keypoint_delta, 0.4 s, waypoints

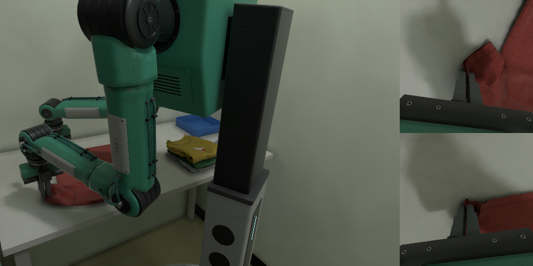R -554 586 1052, -7 99 11, 75 -2 66, 4. L -459 580 771, -5 100 8, 76 -2 65, 4. Base. Camera 603, 3 38 92, 100 -9 0

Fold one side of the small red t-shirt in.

R508486504497500497503500503 L520460510503500503497500497 B500500500
